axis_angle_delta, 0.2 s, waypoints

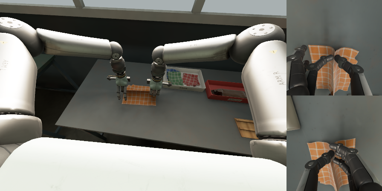R 531 -39 879, 1 0 -100, -100 5 -1, 0, tips 0 -8 145, 23 -3 145, 0 9 148, -23 1 145. L 543 178 880, 1 0 -100, 100 -4 1, 0, tips 0 9 145, 23 -78 145, 0 -9 146, -23 -78 145. Base. Head 5 56. Camera 127 7 1443, 55 5 -83, 9 -100 0

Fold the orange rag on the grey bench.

right position: -1.6 0.1 1.9; rotation: -0.31 0.94 -0.15 0.2; gripper: 0.0; thumb: 0.0 0.9 -0.4; index: 0.0 0.0 0.0; middle: 0.0 -0.8 -0.2; ring: 0.0 -0.2 0.0
left position: -1.7 0.1 1.9; rotation: 0.20 0.98 -0.08 0.2; gripper: 0.0; thumb: 0.0 -0.9 -0.4; index: 0.0 0.0 0.0; middle: 0.0 1.4 -0.6; ring: 0.0 0.0 0.0
base: 0.0 0.0 0.0
